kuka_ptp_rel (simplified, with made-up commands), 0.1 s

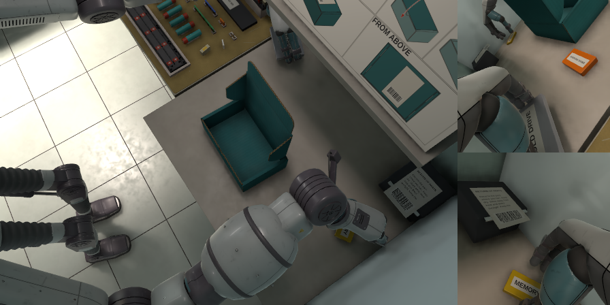R joints 65 33 -27 79 14 -83 62, 886 -418 49, 6 6 -100, 69 -72 -1, 58, tips 21 18 153, 30 97 155, 5 97 155. L joints 84 11 -26 42 64 -86 -91, 937 129 54, 19 -2 -98, 10 99 0, 107, tips 21 4 154, 30 -123 156, 6 -124 154. Torso joints 465. Base. Camera 613 -455 934, 6 33 -94, 94 -34 -6

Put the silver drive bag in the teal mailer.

R: GRIP(58.7)
L: PTP_REL {A1 -1.07, A2 0.51, A3 0.11, A4 2.41, A5 -0.06, A6 -0.33, A7 1.37}
L: GRIP(92.0)
